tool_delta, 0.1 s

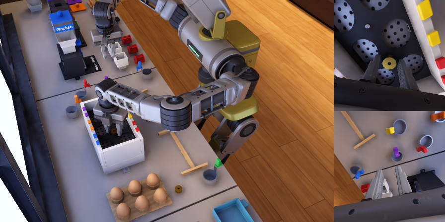R -243 848 1164, -2 100 6, -94 0 -33, 26. L -200 960 840, 0 100 0, 95 0 -31, 36. Base. Camera 1070, 0 71 70, 100 0 0

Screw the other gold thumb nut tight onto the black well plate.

R500500500 L500500494500500500500 B500500500
